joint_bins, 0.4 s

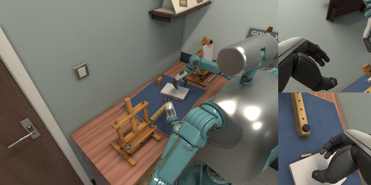R joints 61 31 -50 98 61 -82 -8, 520 -123 923, -4 -15 -99, 53 83 -15, 40, tips 15 19 125, 24 75 125, 7 74 126. L joints -1 45 -47 136 -73 -42 102, 404 112 956, 78 -37 -49, -53 2 -85, 40, tips 15 -20 124, 24 -74 125, 6 -75 125. Torso joints 297. Base. Camera -163 634 1696, 67 -38 -64, -54 -84 -6

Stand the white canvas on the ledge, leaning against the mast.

143 125 134 65 122 131 127 106 128 128 128 128 128 128 128 128 128 202 69 110 101 235 79 28 106 128 128 128 128 128 128 128 128 128 127 128 128 128
